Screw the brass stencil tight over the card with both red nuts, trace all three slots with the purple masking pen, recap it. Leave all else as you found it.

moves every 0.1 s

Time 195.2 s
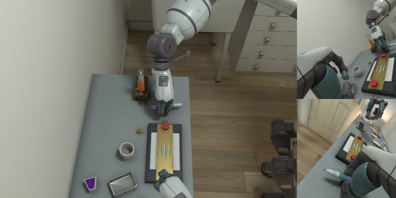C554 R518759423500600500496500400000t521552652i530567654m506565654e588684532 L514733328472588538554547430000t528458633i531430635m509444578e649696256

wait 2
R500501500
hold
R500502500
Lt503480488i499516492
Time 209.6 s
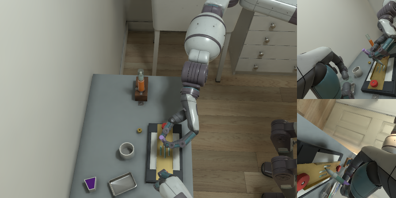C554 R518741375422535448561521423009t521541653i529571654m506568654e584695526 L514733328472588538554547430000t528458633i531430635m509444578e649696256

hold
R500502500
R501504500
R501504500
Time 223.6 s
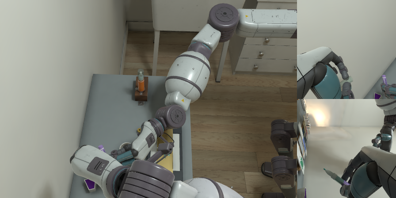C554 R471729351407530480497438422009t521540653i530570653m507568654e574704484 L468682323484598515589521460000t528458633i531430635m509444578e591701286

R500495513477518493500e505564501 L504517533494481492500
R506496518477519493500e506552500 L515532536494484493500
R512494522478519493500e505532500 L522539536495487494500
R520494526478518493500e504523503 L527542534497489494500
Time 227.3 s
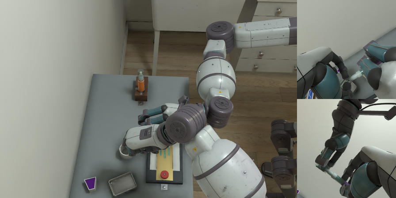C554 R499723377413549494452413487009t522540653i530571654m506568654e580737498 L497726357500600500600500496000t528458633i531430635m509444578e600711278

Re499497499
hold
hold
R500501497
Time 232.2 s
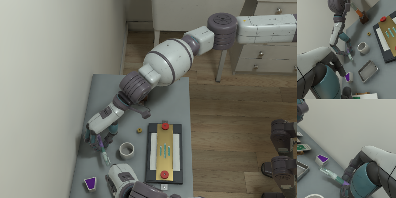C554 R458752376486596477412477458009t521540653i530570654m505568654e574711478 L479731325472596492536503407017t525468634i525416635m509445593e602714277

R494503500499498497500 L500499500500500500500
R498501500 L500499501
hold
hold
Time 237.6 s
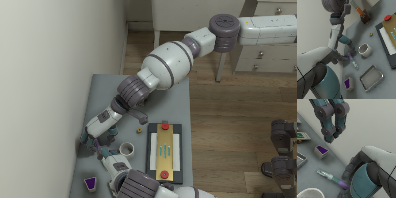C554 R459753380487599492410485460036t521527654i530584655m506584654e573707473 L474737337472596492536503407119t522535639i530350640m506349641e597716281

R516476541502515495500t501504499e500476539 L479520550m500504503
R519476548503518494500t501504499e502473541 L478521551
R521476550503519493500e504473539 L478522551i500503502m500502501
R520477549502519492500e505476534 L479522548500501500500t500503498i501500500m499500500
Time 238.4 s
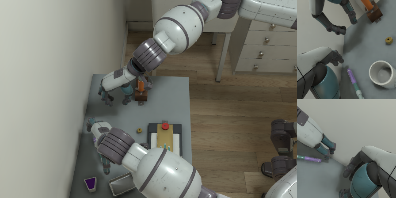C554 R473737415499600500400499503031t521532653i530584655m506584654e577690502 L459752373473596492535502406119t522526644i530360645m506356644e578723302

R502497503 Lt500504498m500497499
Lt500505497
hold
Li500499500
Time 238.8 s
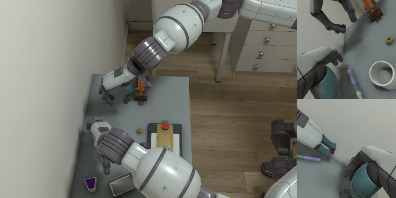C554 R474736415500600500400500504031t521532653i530584655m506584654e577690502 L459752373472596492535503406119t522532641i530353641m506352643e577723302

L500502500500498500500
L500505499500496500500
L499509499499494501500
L499512498499493501500
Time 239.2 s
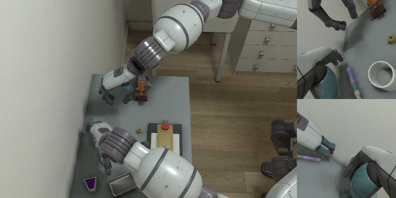C554 R474736415500600500400500504031t521532653i530584655m506584654e577690502 L459755373472596490541502409119t521532641i530352641m506352643e578724302

L500513499500494500500
L500511500
L500511500500499500500
L500511500
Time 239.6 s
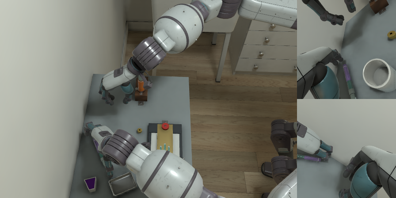C554 R473736415500600500400500504031t521532653i530584655m506584654e577690502 L459760372473596488545502411119t521532641i530352641m506352643e579726301

L500509500
L500506500
hold
hold
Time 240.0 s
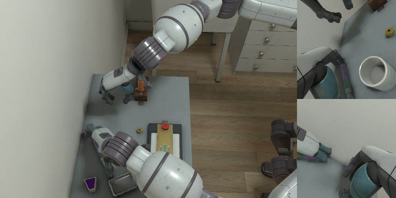C554 R473736415500600500400500504031t521532653i530584655m506584654e577690502 L459762372473596489545502411119t521532641i530352641m506352643e580727301

hold
L500500500
L499501500
hold
L500502500
hold
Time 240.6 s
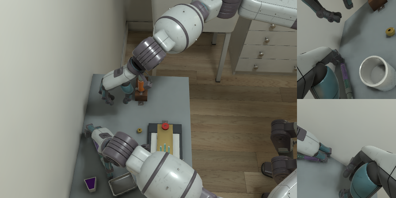C554 R473736415500600500400500504031t521532653i530584655m506584654e577690502 L459762372473596489545502411119t521532641i530352641m506352643e580727301

hold
hold
L499501500t500501500
hold
hold
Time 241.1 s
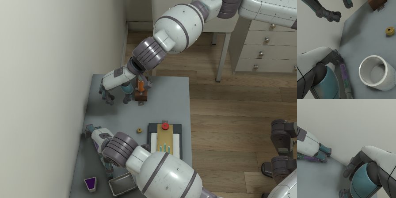C554 R474736415500600500400500504031t521532653i530584655m506584654e577690502 L458763372473596488545502411119t521532641i530352641m506352643e579727301

L500502499
hold
hold
hold
L500499500t501497501i500503502m500503502
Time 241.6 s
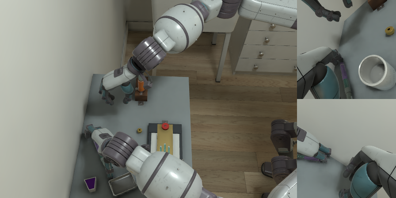C554 R474736415500600500400500504031t521532653i530584655m506584654e577690502 L458763372473596488545501411119t521533641i530352641m506352643e579727301

L500497500501500501500t500494504i500506505m500506505
L500497500t500490506i500509507m500509507
L500498500t500489507i500510507m500510507
L500498501t501492504i500511507m500511506
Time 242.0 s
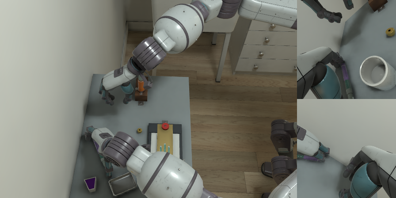C554 R474736415500600500400500503031t521532653i530584655m506584654e577690502 L459761372473595489545502411119t520523647i530363650m506364652e580727301

Lt501495502i500507504m500506503
Lt501502499i500502501m500506503
L499501499t500497499i500510503m500502500
Lt500479505i500521506m500508501
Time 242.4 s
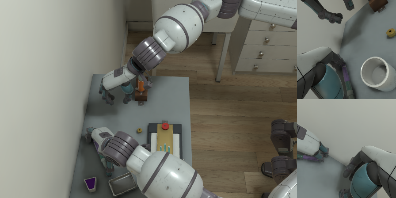C554 R474736415500600500400500504031t521532653i530584655m506584654e577690502 L458761372472595489545503411119t521523646i530366652m506370654e580727301

L500500500t501461507i499531507m500513501
Lt502456507i499534507m500514501
Lt503457506i498540507m500514501
Lt503454505i498544507m500510501
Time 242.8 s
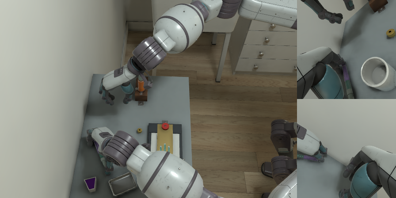C554 R474736415500600500400500503031t521532653i530584655m506584654e577690502 L459761372473595488545502411119t519517649i531364651m506387655e580727301

Lt503460505i498540507m500504500
Lt502497503i499508503m500483499
Lt503494504i499510504
L500500500t503490504i499511504
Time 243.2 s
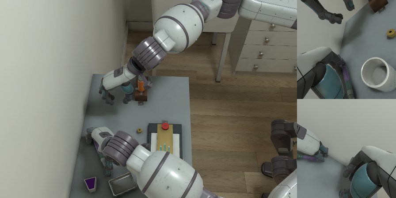C554 R474736415500600500400500504031t521532653i530584655m506584654e577690502 L459761372472595489545503411119t520522649i530364651m506373655e580727301

Lt503486505i499513505
Lt503484506i499514505
L498501500500501500500t503482506i499515505m500499500
L496500500500503500500t503480506i499517505
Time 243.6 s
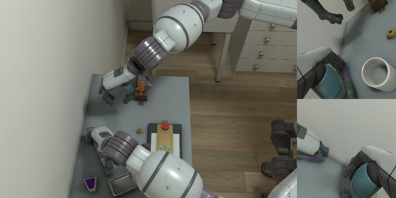C554 R474736415500600500400500504031t521532653i530584655m506584654e577690502 L458760372472595489544503410119t522521649i530365651m506371654e579727301

L494500501500504500500t502479506i499518506
L493500502500505500500t501477506i499520506
L493500502500506500500t500476506i499522506
L494500502500505500500t500475506i499524507
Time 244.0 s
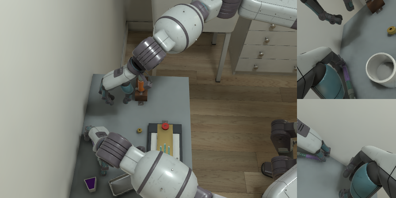C554 R473736415500600500400500504031t521532653i530584655m506584654e577690502 L455760373472596491537503407119t522520650i530364651m506371654e577727304

L495500501500504500500t500473507i498525507
L497500500t501471507i498527507
Lt501469507i498528507
Lt501467507i499529507
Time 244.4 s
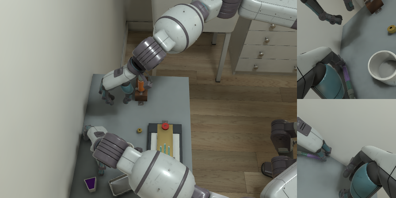C554 R474736415500600500400500503031t521532653i530584655m506584654e577690502 L454760373472596492534503406119t522519650i530364651m506371654e576727306

Lt501465508i499531508
Lt501464507i499533508
Lt501468506i499529507m500496498
L499502500t501473506i498520505m500492496
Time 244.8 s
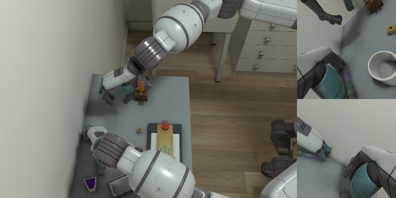C554 R474736415500600500400500504031t521532653i530584655m506584654e577690502 L454760373472596492534502406119t521519650i530364651m506369653e576727306

Lt501478504i498516503m500490494
Lt501486502i498511501m500489494
Lt502492500i499509498m500489493
Lt501496498i499507497
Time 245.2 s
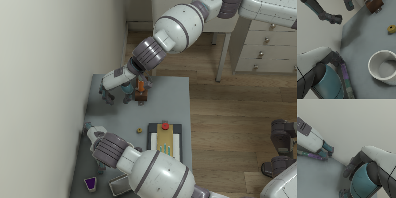C554 R474736415500600500400500504031t521532653i530584655m506584654e577690502 L454760373472596492534502406119t522515650i529361646m506355645e576727306

Lt501501496i499506498
Lt500504495i500504499
Lt498505495i500501500
Lt499506496i500499500
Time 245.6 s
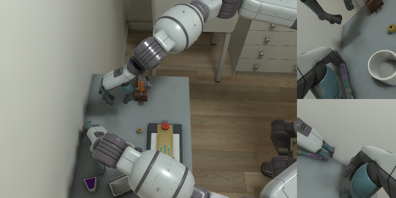C554 R473737415500600500400500504031t521532653i530584655m506584654e577690502 L454761373472596492534502406119t521520644i529363644m506353643e576727306

Lt496504497i500496500
Lt499506499i501493499
L500501500t503507499i501493499
L500502500t505508499i501495499
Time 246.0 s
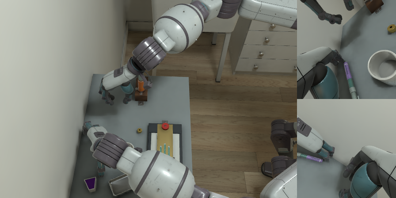C554 R473736415500600500400500504031t521532653i530584655m506584654e577690502 L454761373472596492534503406119t520528642i530355643m506353643e576727306

hold
L499501500
L499501500
hold
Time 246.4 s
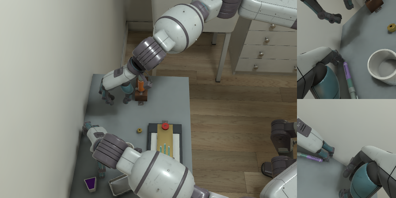C554 R474736415500600500400500504031t521532653i530584655m506584654e577690502 L454761373472596492534503406119t522531642i530354643m506353643e576728306

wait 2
L500499500
L500498500
L500495500
L500490500
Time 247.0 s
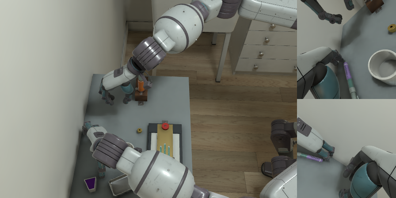C554 R473736415500600500400500504031t521532653i530584655m506584654e577690502 L454760373472596492534503406119t522531642i530354643m506353643e575727306

L500486500
L501483500
L501479500
L503473500
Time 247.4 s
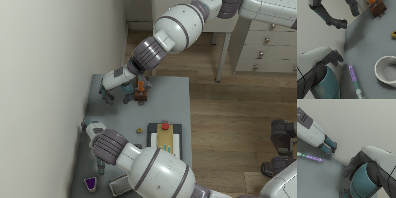C554 R473737415500600500400500504031t521532653i530584655m506584654e577690502 L454753373471596492534503406119t522531642i530354643m506353643e575725307

L509470500e501485494
L518467499
L525466498
L528467499500501500500
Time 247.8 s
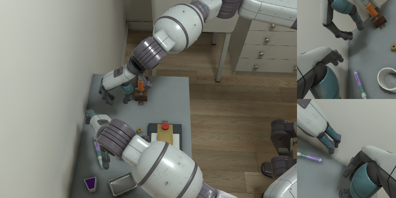C554 R473737415500600500400500504031t521532653i530584655m506584654e577690502 L461739373471595492535503406119t522531642i530354643m506353643e577719302

L525474499
L518483500
L510490500
L504496500
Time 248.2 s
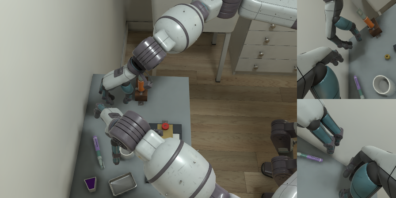C554 R474736415500600500400500504031t521532653i530584655m506584654e577690502 L469730373471595492534502406119t522531642i530354643m506353643e580717297

hold
hold
hold
hold
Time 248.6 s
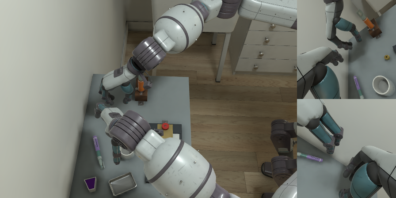C554 R473736415500600500400500504031t521532653i530584655m506584654e577690502 L469731373471595492534502406119t522531642i530354643m506353643e580717297

hold
hold
hold
hold
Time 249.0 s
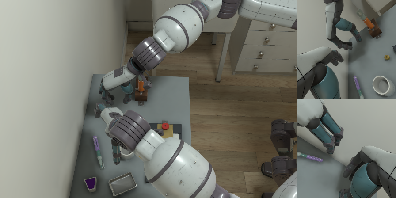C554 R473736415500600500400500504031t521532653i530584655m506584654e577690502 L469731373471595492534502406119t522531642i530354643m506353643e580717297

done
